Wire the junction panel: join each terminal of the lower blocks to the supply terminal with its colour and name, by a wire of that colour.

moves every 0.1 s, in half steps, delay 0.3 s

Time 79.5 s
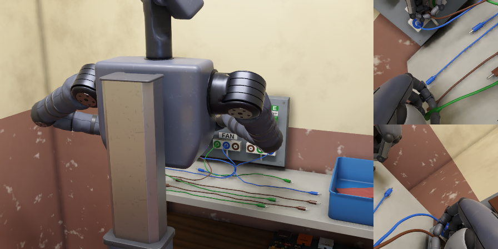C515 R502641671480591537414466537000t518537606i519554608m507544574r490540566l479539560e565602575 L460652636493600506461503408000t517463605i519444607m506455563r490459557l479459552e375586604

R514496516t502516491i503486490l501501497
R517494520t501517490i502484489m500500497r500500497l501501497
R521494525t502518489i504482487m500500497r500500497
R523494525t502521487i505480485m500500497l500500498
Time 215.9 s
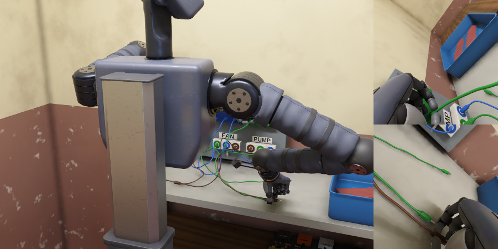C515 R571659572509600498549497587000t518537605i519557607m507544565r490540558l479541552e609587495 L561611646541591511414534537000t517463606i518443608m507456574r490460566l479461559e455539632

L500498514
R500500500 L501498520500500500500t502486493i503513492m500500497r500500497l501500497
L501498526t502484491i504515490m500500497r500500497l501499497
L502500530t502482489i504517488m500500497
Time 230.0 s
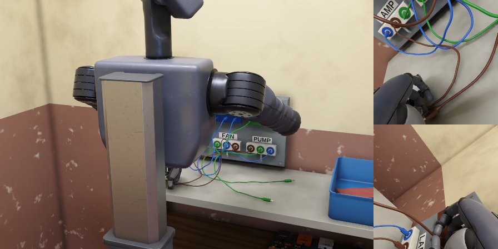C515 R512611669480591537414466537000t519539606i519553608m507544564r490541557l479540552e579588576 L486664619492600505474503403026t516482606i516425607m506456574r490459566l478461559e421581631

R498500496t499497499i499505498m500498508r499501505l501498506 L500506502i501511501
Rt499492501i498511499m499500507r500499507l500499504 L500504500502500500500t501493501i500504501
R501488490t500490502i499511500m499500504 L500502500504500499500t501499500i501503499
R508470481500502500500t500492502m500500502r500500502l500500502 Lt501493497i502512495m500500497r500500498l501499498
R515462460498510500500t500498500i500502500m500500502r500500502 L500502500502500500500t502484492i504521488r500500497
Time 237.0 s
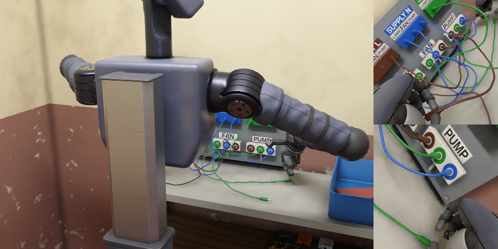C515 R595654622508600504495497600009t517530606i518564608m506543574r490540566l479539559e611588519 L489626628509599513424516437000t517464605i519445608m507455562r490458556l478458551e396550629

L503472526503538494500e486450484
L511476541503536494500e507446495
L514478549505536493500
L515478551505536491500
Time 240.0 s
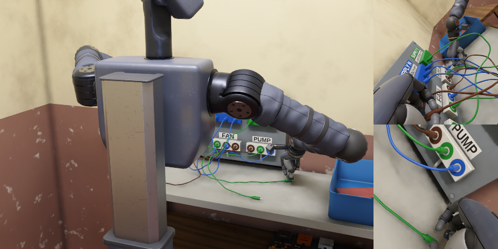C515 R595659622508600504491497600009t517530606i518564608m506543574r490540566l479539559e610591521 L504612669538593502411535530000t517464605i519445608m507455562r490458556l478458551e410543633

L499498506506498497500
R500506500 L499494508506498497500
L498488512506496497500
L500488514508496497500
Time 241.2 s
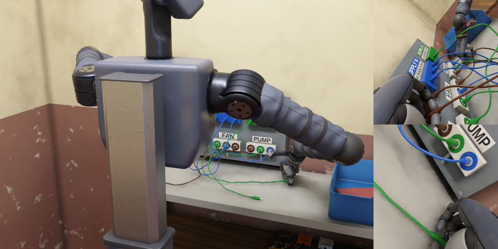C515 R595664622508600505489496599008t517531606i518563607m506543574r490540566l479539559e608593522 L506611673540591509412536530000t518465606i519445609m507455562r490458556l478458551e411543634

Rt500504501i500495501 L499496506t501489494i502512492
L498498502t500501500i500501500
Rt500504500 L498500500t500502500i499499500
Rt500503500i500495500 Lt500503500i498497500
Rt500499500i500495500 L498500496502502500500t500504499i499497499
Rt501502498i501495498 L495500491504506499500t500505501i499493499m500501503r500501502l501501502
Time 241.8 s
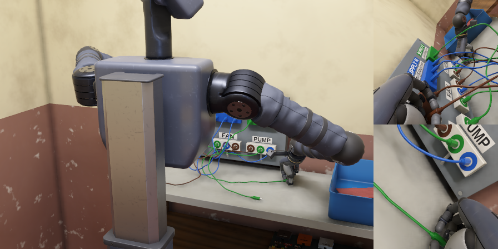C515 R595663623508600505489496599004t517533607i518560608m506543574r490540566l479539559e608592522 L505611674540591510411536530000t517465606i520445610m507455562r490457556l478458551e410543633

Rt502512493i503488493m500500497r500500497l500501498 L495500489504510501500t500502500i499495498m500501506r500501504l500501503
Rt503521487i504482487l500500497 L495500489504510501500t501499501i500497499m500500507r500503505l501502505
Rt503521487i502482487m500500497r500500497l501500497 L497500490504508499500t500497500i500500499m500500506r500501506l500501503
Rt504522487i499481488m500500497r500500497l501500497 Lt500498500m500500506l501502504
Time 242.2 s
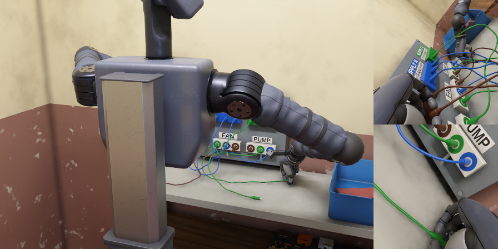C515 R595664623508600505489496599002t517533606i518557608m506543574r490540566l479539559e608592522 L505611673541591511412535532007t517470606i518440609m507455563r490458556l478458551e409543633

Ri502480487m500500497r500500497 Lr500499503l500501504
Rt505520488m500500497r500500497l500500498 Lr500500502
Ri504480485m500500497r500500497l500500498 Lr500500502l500500502
L502502500
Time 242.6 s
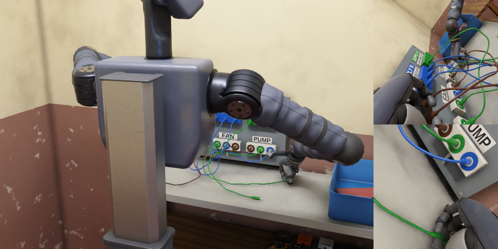C515 R594664623508600505489496599000t516537604i520556607m506543570r490540562l479539556e608593522 L504610671541590511414534538007t517469607i518437608m507456571r490460563l478460556e408543633

R502502498m500500497r500501497l500501498 Lt500496500i500505500m499500501
R502488498
R501470496 Lt500496500i500505500
R497450490m500501498r499501499l500501499 L500500500i501505500
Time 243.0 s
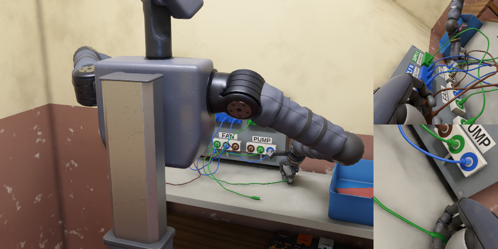C515 R594664623508600505489496599000t516537604i519556607m506543567r491540559l479539553e608593522 L504611671541591511414534538007t517468606i518437608m507456573r490459565l478461559e408543633

R492444481 Li501505500
R492452481 Lt500499500i501505500
R494468487t506520488m500501499r500501499l500501499 L500500502t500498500i500505500
R497484494 L503500506t500497500i499500500
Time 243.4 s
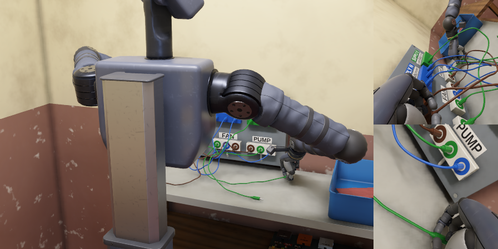C515 R594658621508600504489497599000t516537604i519556607m506544564r490541557l479540552e610590520 L504611671541591511414534538000t517464607i518442608m506456574r490459566l478461560e408543633

L504500512t501496497i501506496
L504498516t501486492i503515490m500500497r500500498l501500498
L505498520t503479485i505522483r500500497
L505498524t503477483i505523481m500500497l501500497
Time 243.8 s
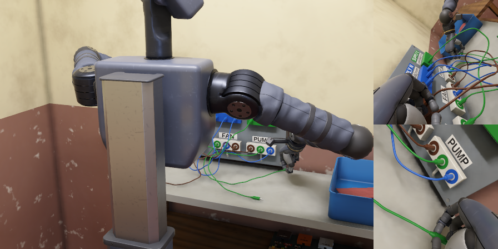C515 R593650618508600504489497599000t517537605i519556607m506545563r490542556l478542551e612586517 L504611671541591511414534538000t518463607i519446609m506456574r490459566l478461560e409543633

L505498526i505522482m500500497r500500497
Lt502478484m500500497r500500497l501500497
Lm500500497
L501496520m500500497r500500497l500500498
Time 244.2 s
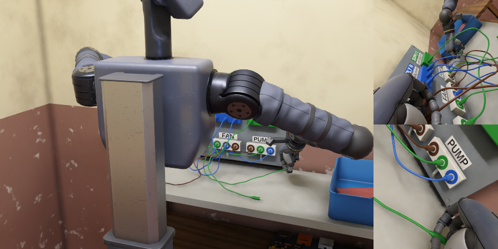C515 R593650618508600504489496599000t518537605i519556607m506545562r490542556l478542551e612586517 L505611671541591510414534538000t519462606i520447608m506456572r490459564l479461558e411544634

L500496516t502478484m500500497l500500498
L500496514
Lm500500497r500499498l500499498
hold
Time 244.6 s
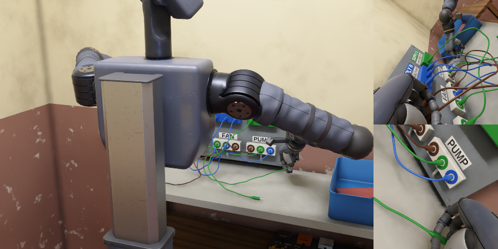C515 R593650618508600504489496599000t518537605i519556607m506545562r490542556l478542551e612586517 L505611671541591510414534538000t519462606i519447608m506456568r490460560l479461555e411544634

hold
Lt502477484i505523481m500499498r500499499l500499499
hold
R501504504
Lr499499499l500499499
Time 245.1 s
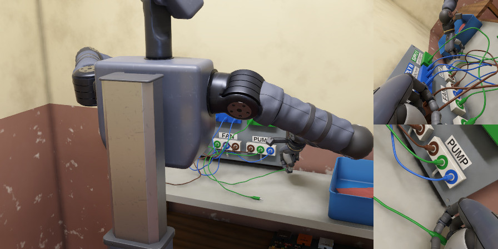C515 R593650618508600504489497599000t518537605i519556607m506545562r490542556l478542551e612586517 L505611671541591510414534538000t519461606i519447608m506456563r490458557l478459552e410544634

Rt503520489i505479484r500501500
hold
hold
L497494510
L495492505
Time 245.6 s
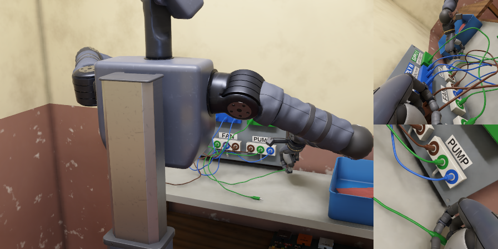C515 R593651618508600504489497599000t518537605i519556607m506545562r490543556l478542551e612586517 L505611671541591510414534538000t519461606i519448608m506455562r490458556l478458551e410544634

L497494506500498500500
L499494508
L500494514
L503494520
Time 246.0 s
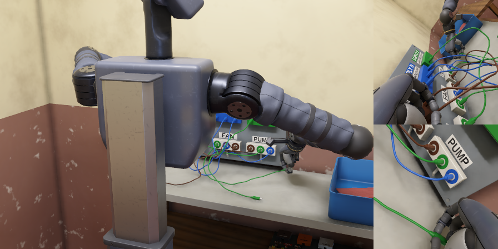C515 R593651619508600504489497599000t518536605i519556607m506545562r490543556l478542551e612586517 L504611671541591510414534538000t518461606i519448609m506455562r490458556l478458551e409543633

L505494524
L506494528
L504494530
hold
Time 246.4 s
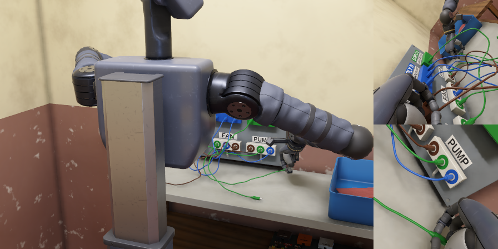C515 R593650618508600504489497599000t518536605i519556607m506545562r490543556l478542551e612586517 L504611671540591509414534538000t519461606i519448608m506455562r490458556l478458551e410544633

L500496516
L497496508
hold
hold
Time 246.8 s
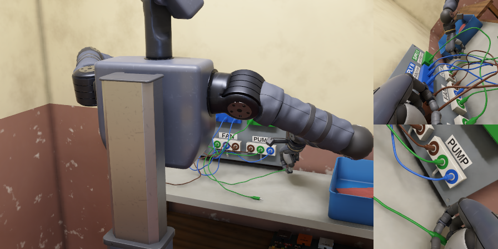C515 R593651618508600504489497599000t518536605i519556607m506545562r490543556l478542551e612586517 L505611672540591509414534538000t519461606i519448608m506455562r490458556l478458551e411544634

hold
hold
L499496508e490512497
Rt503520489i505479482 Le484530498
Le484536498
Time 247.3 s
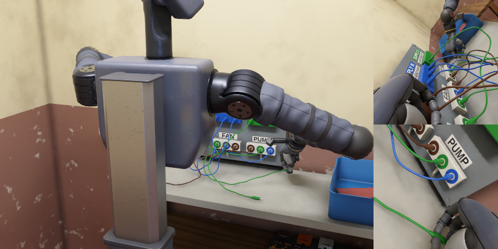C515 R593651618508600504489497599000t518536605i519556607m506545562r490543556l478542551e612586517 L505611672541591510414534538000t519461606i519448609m506455562r490458556l478458551e410544634

Le484540498
Re500500500 Le485544496
Le485544494
Le491548495
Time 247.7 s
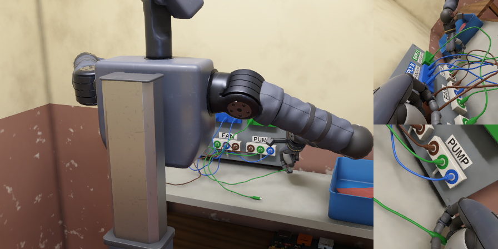C515 R593651619508600504489497599000t518536605i519556607m506545562r490543556l478542551e612586517 L505611672541591510414534538000t519461606i519448609m506455562r490458556l478458551e408549633

Le491544493
Le495546493
Le497548492
Le501548492
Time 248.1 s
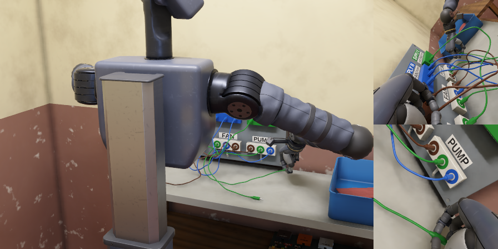C515 R593650619508600504489497599000t518536605i519556607m506545562r490543556l478542551e612586517 L505610672540591510414534538000t519461606i519448609m506455562r490458556l478458551e405558632

Le503548492
Le507548491
Le511550489
Le515550488
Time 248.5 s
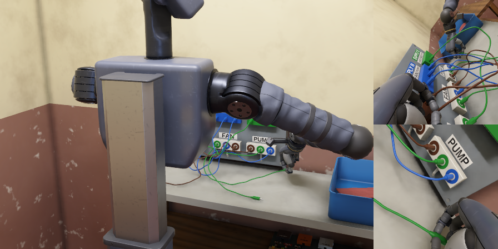C515 R593651618508600504489497599000t518536605i519556607m506545562r490543556l478542551e612586517 L505611672541591510414534538000t519461606i519448609m506455562r490458556l478458551e405568631

Le519550488
Le523550487
L499496508e527550487
Le530548486
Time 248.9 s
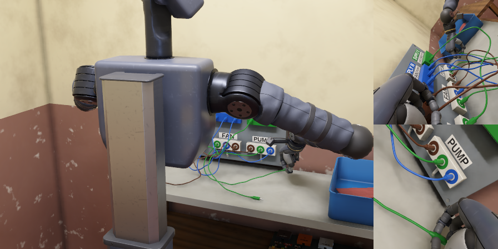C515 R593651618508600504489497599000t518536605i519556607m506545562r490543556l478542551e612586517 L505611672541591510414534538000t519461606i519448609m506455562r490458556l478458551e407579628

Rt503519490 Le536546485
Le540544485
Le544544484
Le550540483
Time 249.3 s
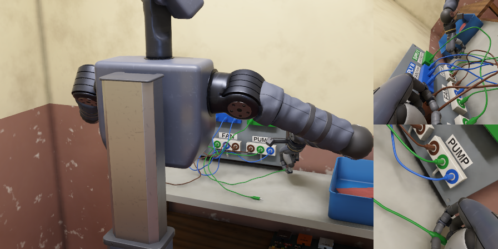C515 R593651618508600504489497599000t518536605i519556607m506545562r490543556l478542551e612586517 L505611672541591510414534538000t519461606i519448609m506455562r490458556l478458551e412590625

Le554536483
Lr500499500e558530482
R498494500500496500500 L499498504t502481487i504519485m500500502r500500501l500501501e543522486
R496482501502492500500 L498500500t500493496i501506493m500501506r500501502l500500503e517512492
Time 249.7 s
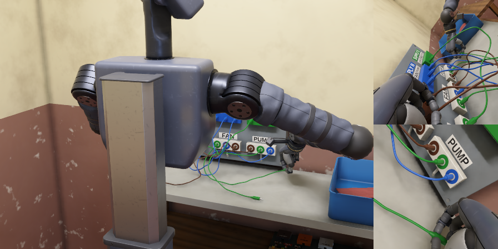C515 R593651618508600504489497599000t518536605i519556607m506545562r490543556l478542551e612586517 L505611672541591510414535538000t519461606i519448609m506455562r490458556l478458551e421600621

R492466499504486501500 L498500498t499505501i499492499m500501510r500502506l501503506
R488454498506482503500 Lt499508500i499489499m500501509l501502505
R487446496507478505500 L491484495500498502500t499510501i499489500l500501503
R487440496507474505500 L481466490500494502500t500506501i499494501r500500502l500500502
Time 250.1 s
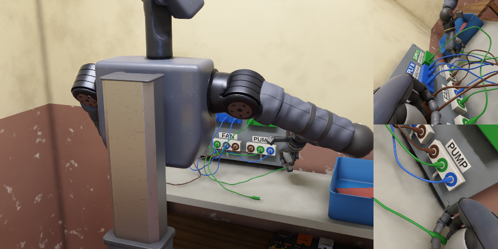C515 R592648619508600506485496599000t518536605i519556607m506545562r490543556l478542551e612585517 L505611672541591510414535537000t518461606i519446608m506456566r490458558l478459553e429605618

R485438496508474503500 L463462480497484504500i500499500m500500502r500500502
R485438496508474503500 L445472465493474507500i500501500m500500501r500500502l501500502
R485438496509474505500 L434486456493466509500t500499500r500500502
R485438496509474505500 L434500456493464509500r500500502e440532455
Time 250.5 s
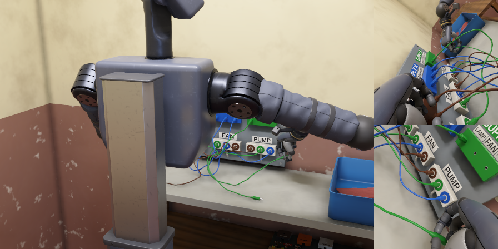C515 R590636618504599512469490594000t518536605i519556607m506545562r490543556l478542551e615579514 L502606671539591512412534534009t517470607i518435608m506457573r490459563l478461557e427605618

R485440496507474505500 L440518459491464509500l500500501e447532450
R486442500507474505500 L445536465491466509500r500501501e449532446
R484448502509474505500 L446548471491466511500e450530440
R478454505508474503500 L446554471491464511500
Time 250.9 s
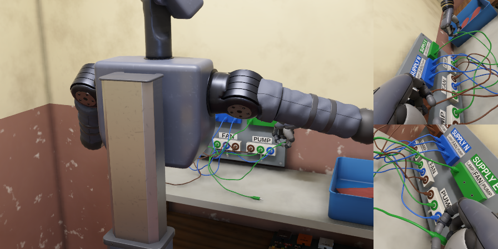C515 R586623617498598519451483586000t518536605i519556607m506545562r490543556l478542551e616574512 L487604662530594516405529509008t518470607i518436608m506457574r490459565l479461559e414610610

R473462509508474503500 L446556471493464509500
R468470514509474505500 L446556471493464509500
R462480521507474505500 L446556473491464511500
R455492526507474505500 L448558472491466511500
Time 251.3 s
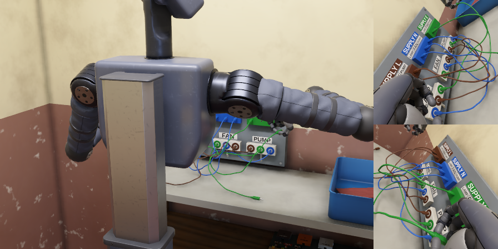C515 R583613618492597523438477575000t518536605i519556607m506545562r490543556l478542551e617572513 L477613657520597516404522485008t518469607i518436608m506457574r490460566l478461559e404617598

R452500534509474505500t504519491i505479481e488524552 L448568474491466511500
R452506538508474503500 L451580478493466511500
R463512545506478503500 L458590483493468509500
R477520553506482503500 L466594490495472507500e513524432
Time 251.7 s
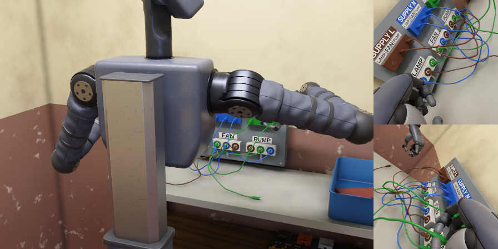C515 R573609623483595527424470558000t518536605i519556607m506545562r490543556l478542551e615577520 L463628650507599514411513456008t518469607i518436608m506457574r490460566l478461559e396621583

R490520550504488501500 L477584497497480506500e535528443
R499514536502492500500 L488564500497486504500e535522459
R503506520502496500500 L494536499e520510479
L498512498500498502500
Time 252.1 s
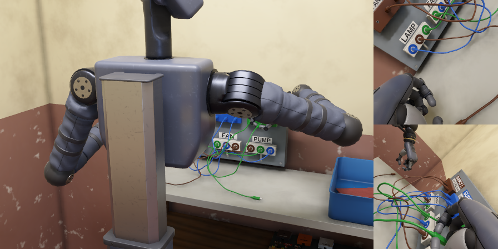C515 R566612634476593528417466544000t518536605i519556607m506545562r490543556l478542551e611583534 L454647646499600510423505437008t518469607i518436608m506457574r490460566l478461559e395626567

hold
hold
hold
hold
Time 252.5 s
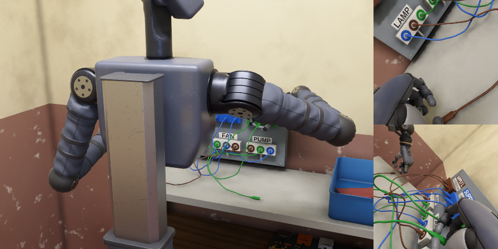C515 R566613637476593528416465541000t518536605i519556607m506545562r490543556l478542551e609585539 L453654646497600509426503433008t518469607i518436608m506457574r490460566l478461559e399629561

R500500498
R499498496
hold
hold
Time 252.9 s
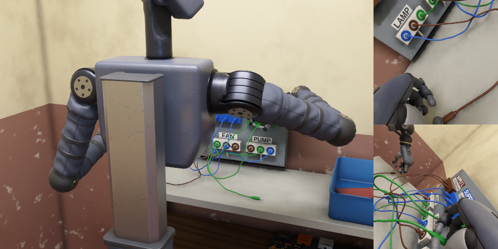C515 R566613637476593528416465541000t519536605i519556607m506545562r490543556l478542551e609585539 L453654646496600509426503433008t518469607i518436608m506457574r490460566l478461559e400629561

hold
hold
R506500513500498500500 L502514498
R509498527502496500500 L501530496
R510498533502496500500 L503540494
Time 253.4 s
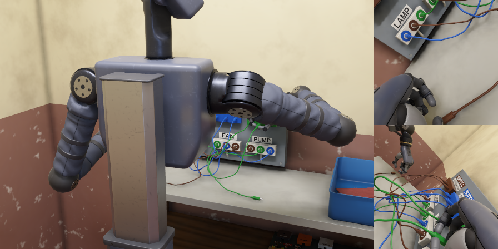C515 R566613637476593528416465541000t519536605i519556607m506545562r490543556l478542551e609585539 L453654646496600509426503433008t518469607i518436608m506457574r490460566l478461559e400629561

R512500533502496498500 L503540496
R509500525502498498500 L502532498
R506500515502500498500 L500522498
R505500507504502498500 L500512500
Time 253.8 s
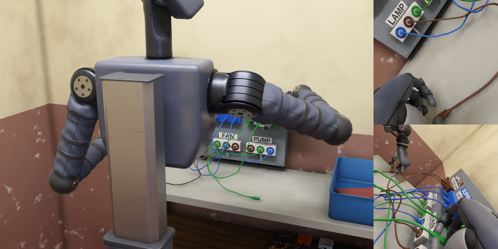C515 R567613641475593529415465539000t519536606i519556607m506545562r490543556l478542551e607585543 L453658646496600509426503433008t518469607i518436608m506457574r490460566l478461559e400629559

R507498505
R509494505506502499500 Lt500501500
R511488507508504497500
R513488508508504497500
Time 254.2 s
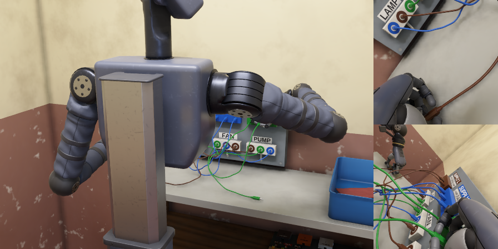C515 R569612645476592530414466538000t519536606i519556607m506545562r490543556l478542551e606585547 L453664645496600509426503433008t517469606i518436608m506457574r490460566l478461559e401630557

R513492510506504497500 L500504500
hold
hold
Lt500501501
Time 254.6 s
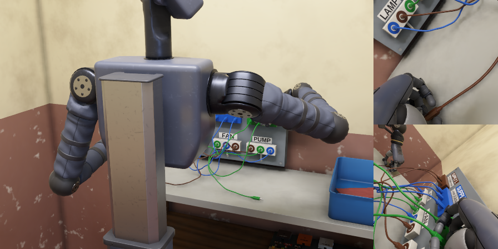C515 R570611646478591535414465537000t519536606i519556607m506545562r490543556l478542551e606585546 L454664645497600509426503433008t517470606i518436607m506457574r490460566l478461559e401630557

hold
Li499501501
hold
hold
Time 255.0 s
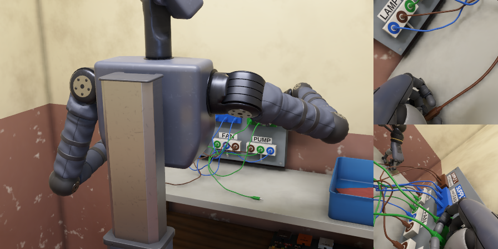C515 R570611646479591535414466537000t519536606i519556607m506545562r490543556l478542550e606585546 L453664645497600509426503433008t517470606i518436607m506457574r490460566l478461559e401630557

Lt500501501
hold
hold
Rt501519491i505478480 Li499500501
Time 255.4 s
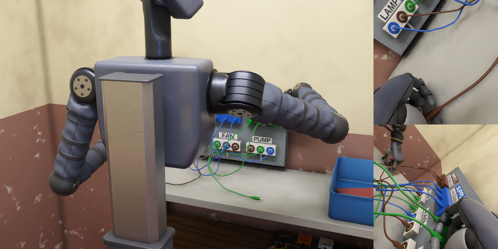C515 R570611646479591535414466537000t519536606i519556607m506545562r490543556l478542550e606585546 L454664645497600509426504433008t517470606i518437608m506457574r490460566l478461559e401630557

hold
hold
hold
hold
Li499499501
